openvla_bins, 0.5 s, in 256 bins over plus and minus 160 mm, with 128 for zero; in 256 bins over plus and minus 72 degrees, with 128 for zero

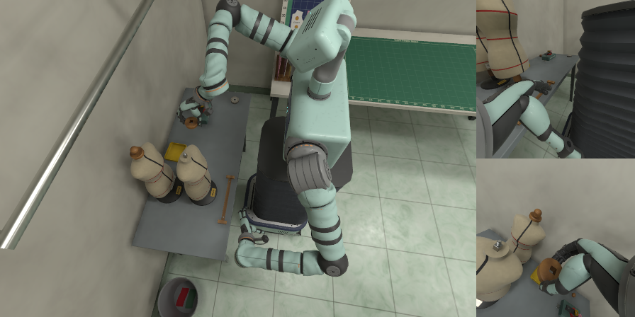R -173 -134 835, -2 59 81, -98 -17 11, 43, tips 12 12 105, 17 67 105, 3 67 105. L 72 268 992, 55 -2 84, 61 70 -38, 81, tips 12 24 95, 18 -102 96, 3 -102 98. Base. Camera 1134, -2 -46 -89

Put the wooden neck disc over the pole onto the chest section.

119 164 111 128 128 128 87 128 128 128 128 128 128 128 128 128 128 128 128 128 128 128 255 128 128 128 128 128 128 128 128 128 128 128 128
